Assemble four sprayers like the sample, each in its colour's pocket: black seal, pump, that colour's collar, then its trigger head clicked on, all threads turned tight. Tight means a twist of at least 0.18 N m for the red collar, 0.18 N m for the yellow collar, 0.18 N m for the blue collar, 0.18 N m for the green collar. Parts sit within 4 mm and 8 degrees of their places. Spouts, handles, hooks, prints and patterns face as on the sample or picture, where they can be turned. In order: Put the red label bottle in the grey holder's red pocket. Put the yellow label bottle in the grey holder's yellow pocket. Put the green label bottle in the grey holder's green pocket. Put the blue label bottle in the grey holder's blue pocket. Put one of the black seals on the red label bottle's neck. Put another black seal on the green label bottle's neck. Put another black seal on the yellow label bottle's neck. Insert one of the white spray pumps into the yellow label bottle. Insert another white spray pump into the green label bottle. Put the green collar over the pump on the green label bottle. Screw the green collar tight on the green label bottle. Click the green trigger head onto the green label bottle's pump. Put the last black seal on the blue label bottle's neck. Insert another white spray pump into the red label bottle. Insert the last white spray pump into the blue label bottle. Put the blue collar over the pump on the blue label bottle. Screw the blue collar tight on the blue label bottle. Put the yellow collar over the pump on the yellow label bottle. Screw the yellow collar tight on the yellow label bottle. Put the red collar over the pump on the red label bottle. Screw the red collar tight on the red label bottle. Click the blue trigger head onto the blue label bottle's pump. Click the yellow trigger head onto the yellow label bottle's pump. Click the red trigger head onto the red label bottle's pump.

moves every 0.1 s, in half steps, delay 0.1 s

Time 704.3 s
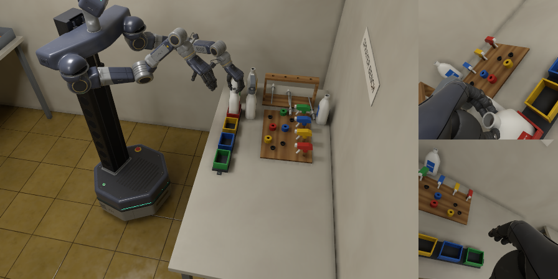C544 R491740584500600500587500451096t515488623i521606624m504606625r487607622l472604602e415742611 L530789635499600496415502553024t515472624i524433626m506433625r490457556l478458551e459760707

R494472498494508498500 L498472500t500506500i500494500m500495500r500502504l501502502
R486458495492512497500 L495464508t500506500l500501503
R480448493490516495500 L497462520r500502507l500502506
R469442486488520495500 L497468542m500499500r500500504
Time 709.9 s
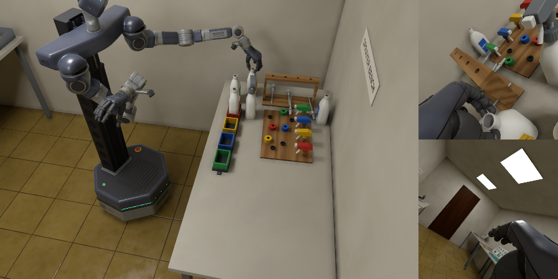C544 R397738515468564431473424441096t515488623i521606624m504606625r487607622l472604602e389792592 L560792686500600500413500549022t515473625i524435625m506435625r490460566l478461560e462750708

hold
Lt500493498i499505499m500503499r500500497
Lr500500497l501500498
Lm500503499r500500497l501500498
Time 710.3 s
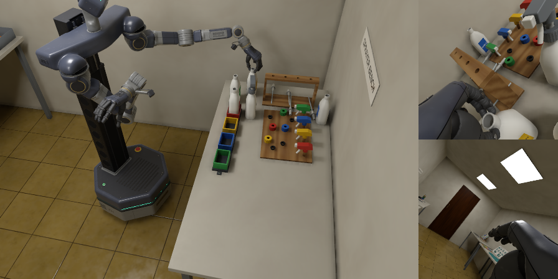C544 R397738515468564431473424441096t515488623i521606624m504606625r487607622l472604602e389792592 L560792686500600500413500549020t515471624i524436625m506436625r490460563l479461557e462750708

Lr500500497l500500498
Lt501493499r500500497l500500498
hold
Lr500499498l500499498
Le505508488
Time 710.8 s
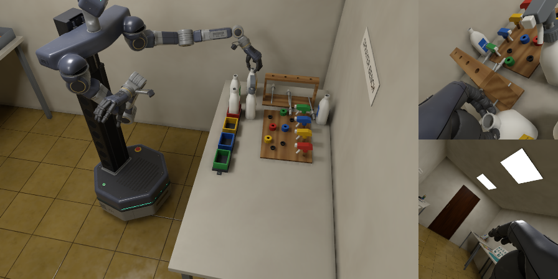C544 R397738515468564431473424441096t515488623i521606624m504606625r487607622l472604602e389792592 L560792686500600500413500549020t515472624i524437625m506436625r490460559l479460554e462750708

L498494500
L496486500r500499499l500499499e505506488
L496476500e507500490
L496466498
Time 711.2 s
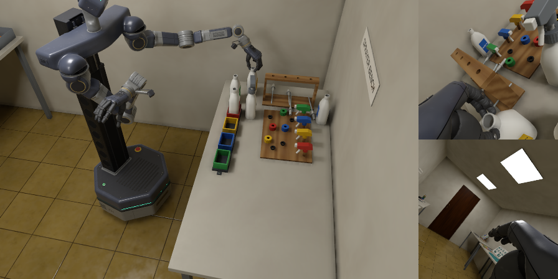C544 R397738515468564431473424441096t515488623i521606624m504606625r487607622l472604602e389792592 L560790686500600500413500549020t515472624i524437625m506436625r490459558l478459552e462752706

L498456498r499499499
L496446498
L494440498
L494428496
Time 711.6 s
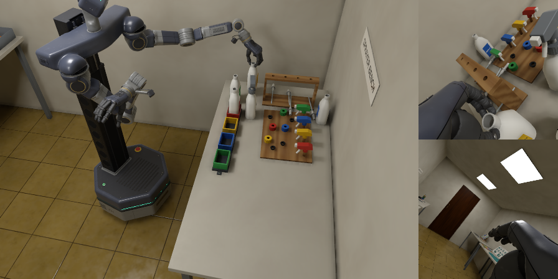C544 R397738515468564431473424441096t515488623i521606624m504606625r487607622l472604602e389792592 L560780686500600500413500549020t515472624i524437625m506436625r490458557l478459552e463749706

L493420491t501491498i499505499m500503499r500499499l500500499
L489412485t502490498i499506499m500504499
L485404481t502489497
L482398475i499507498m500505499e509444493
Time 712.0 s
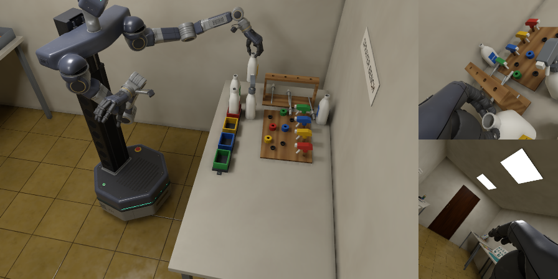C544 R397738515468564431473424441096t515488623i521606624m504606625r487607622l472604602e389792592 L559762684500600500413500549020t515471624i524437626m506436625r490458556l478459551e465740706

L476398466t501489497r500499500e509442493
L471402458i499508498
L467408452
L462414443
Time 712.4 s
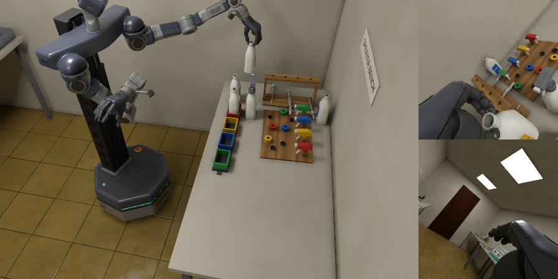C544 R397738515468564431473424441096t515488623i521606624m504606625r487607622l472604602e389792592 L554741676501600500413500549019t515471624i524437626m506436625r490457556l478459551e467729705

L457426433
L453442423500498502500
L454460413500496502500e506482478
L455480403500488500500e505492480
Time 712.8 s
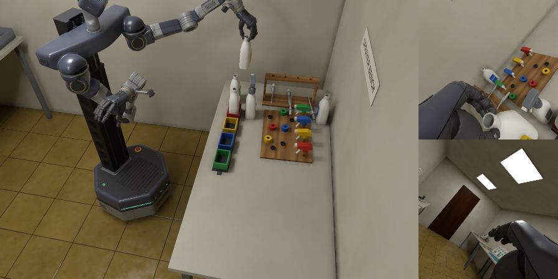C544 R397738515468564431473424441096t515488623i521606624m504606625r487607622l472604602e389792592 L545726660500600500412500548019t515471624i524437626m506436625r490457556l478459551e468722701

L457498401500480500500
L459510401500478500500
L461520401500482500500
L463532403500486500500
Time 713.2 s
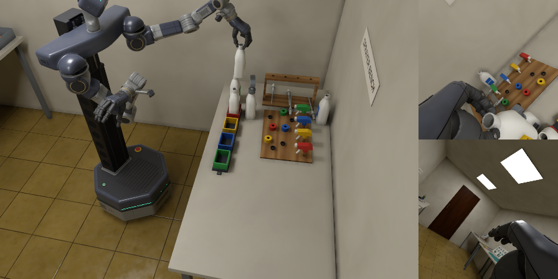C544 R397738515468564431473424441096t515488623i521606624m504606625r487607622l472604602e389792592 L536727638500600500407500536019t515471624i524437626m506436625r490457556l478459551e470722695

L464540405500490500500e511514459
L466550411
L469562420498502502500
L473574430498506502500t500493498i499505498m500503498
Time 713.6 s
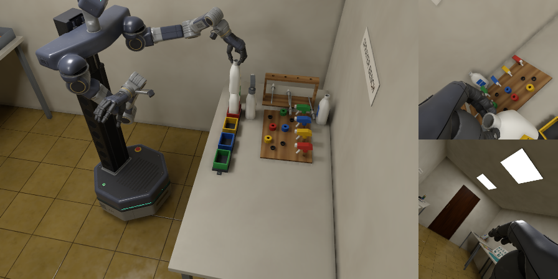C544 R397738515468564431473424441096t515488623i521606624m504606625r487607622l472604602e389792592 L529737618500600500405500531019t515471624i524437626m506436626r490457556l478459551e473726686

L476584442500510500500
L481592457500514498500t500492498m500503499e498552496
L486592467500514500500
L489584481498508500500
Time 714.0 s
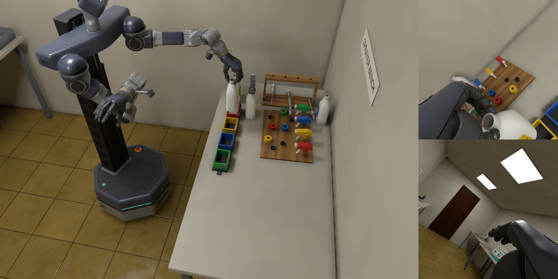C544 R397738515468565431473424441096t515488623i521606624m504606625r487607622l472604602e389792592 L525757606500600501408500538020t515472624i524437625m506436625r490457556l478459551e473737682

L493572489498504500500t501492498
L496556496
L496540498
L496518500
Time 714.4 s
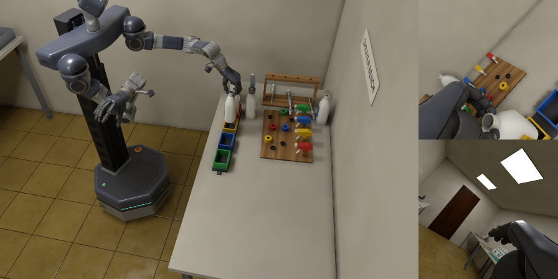C544 R397738515468565431473424441096t515488623i521606624m504606625r487607622l472604602e389792592 L525772604499600500409500541020t515472624i524437625m506436625r490457556l478459551e472747683

hold
hold
hold
L498500500
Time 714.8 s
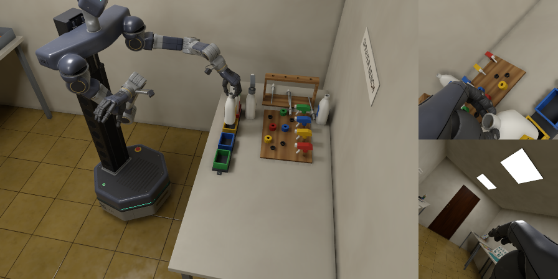C544 R397738515468565431473424441096t515488623i521606624m504606625r487607622l472604602e389792592 L524773604500600500409500541020t515472624i524437625m506436625r490457556l478459551e471749683

L498512500500498498500e500500502
L496522500500496496500
L496524500
L498526500t502491498
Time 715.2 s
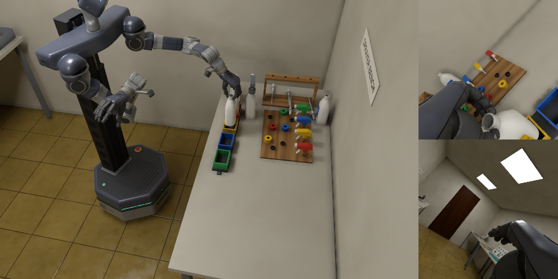C544 R397738515468564431473424441096t515488623i521606624m504606625r487607622l472604602e389792592 L524777604501600500408501539020t515472624i524437625m506436625r490457556l478459551e471749684

L498530500
L498534500
L498532500
L498528500
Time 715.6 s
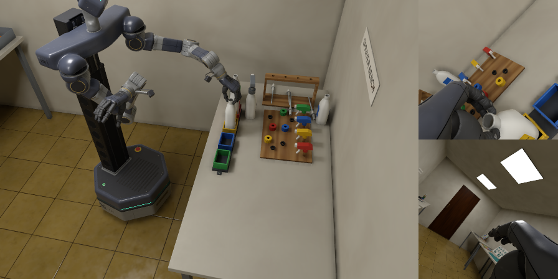C544 R397738515468565431473424441096t515488623i521606624m504606625r487607622l472604602e389792592 L525784604501600500408501539020t515472624i524437625m506436625r490457556l478459551e470754684

L496520500
L496512500
L498504500
hold
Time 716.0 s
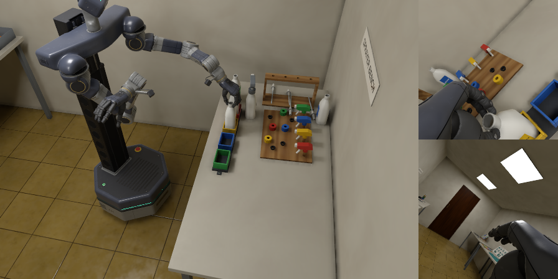C544 R397738515468565431473424441096t515488623i521606624m504606625r487607622l472604602e389792592 L524789604501600500408501539020t515472624i524437625m506436625r490457556l478459551e468757685

hold
L498500500t501494499i499504499
Lt500498500i500501500m500501500
Lt500501500i500499500m500499500
L496496500t500502500i500498500m500497500
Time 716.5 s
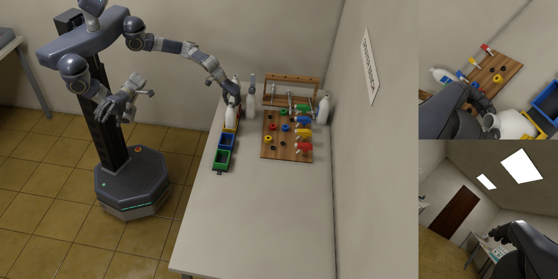C544 R397738515468565431473424441096t515488623i521606624m504606625r487607622l472604602e389792592 L525789604501600500408501539021t515472624i524437626m506436626r490457556l478459551e468757685

L496486500t500503500i500497500m500496500
L498470500t500504500i500496500m500495500e508480499
L500458506t500506500i500492500m500493500r500502503l500500503e508476505
L501454516500502500500r500501503l500501503e505478508
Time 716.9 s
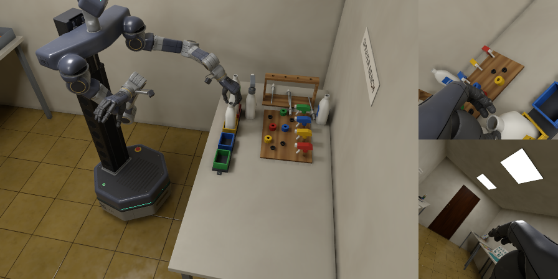C544 R397738515468565431473424441096t515488623i521606624m504606625r487607622l472604602e389792592 L525785604501600500408501539029t515476624i524433626m506431626r490457556l478459551e469755685

L507460539500510500500r500502506l501502506e498486528
L512468561500516500500t500501500r500501504l501501504e491494545
L517478579500520500500e484500557
L520486592500524500500r500500502l500500502e478504563
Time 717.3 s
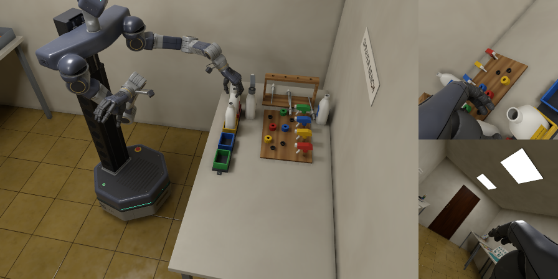C544 R397738515468565431473424441096t515488623i521606624m504606625r487607622l472604602e389792592 L527777614501600500412501547038t515480624i524427626m506427626r490459562l478460557e469752691

L517494599500526502500r500500502e474508562
L513498601502526502500r500500502
L511502603502524500500r500500502l501500501
L509504603500522500500
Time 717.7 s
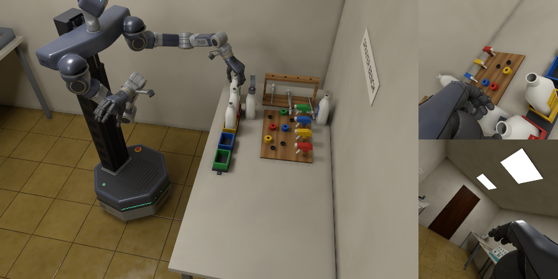C544 R397738515468564431473424441096t515488623i521606624m504606625r487607622l472604602e389792592 L531776636500600500423500563038t515480624i524427626m506427626r490459564l478461558e463753705

L507504601500516500500l501500501
L505504595r500501501e473500538
L504506584
L505504573
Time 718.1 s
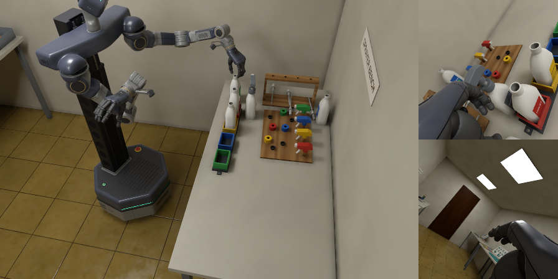C544 R397738515468564431473424441096t515488623i521606624m504606625r487607622l472604602e389792592 L533777656500600500429501570038t515480624i524427626m506427626r490459566l479461559e455756715

L504504554
L501504538
L499502520
L498500506
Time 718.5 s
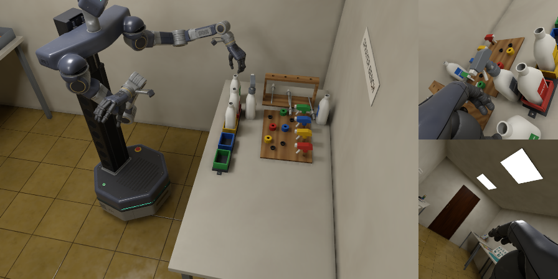C544 R397738515468564431473424441096t515488623i521606624m504606625r487607622l472604602e389792592 L534779669500600500429501570038t515480624i524427626m506427626r490460566l479461559e452757719

hold
hold
L496514500
L496532500502502500500
L496542500
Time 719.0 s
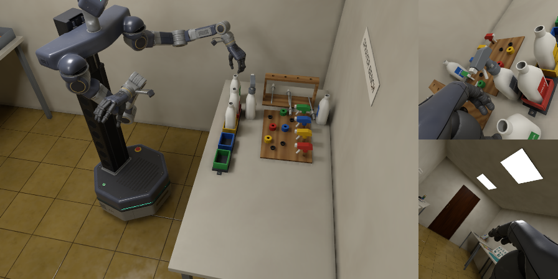C544 R397738515468565431473424441096t515488623i521606624m504606625r487607622l472604602e389792592 L534780670500600500429500570038t515480624i524427626m506427626r490460566l479461559e451758719

L496542498
L498534500e492514499
L498526500
L498512500
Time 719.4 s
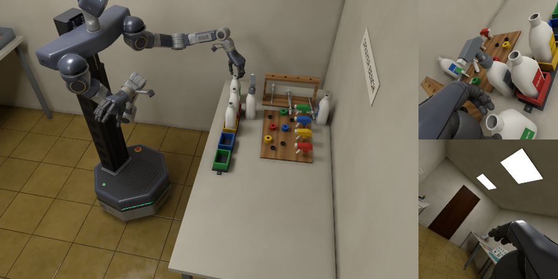C544 R397738515468564431473424441096t515488623i521606624m504606625r487607622l472604602e389792592 L534790670500600501429500571038t515480624i524427626m506427626r490460566l479461559e449762718

L496502498
hold
hold
Lt500496500i500505500m500505500
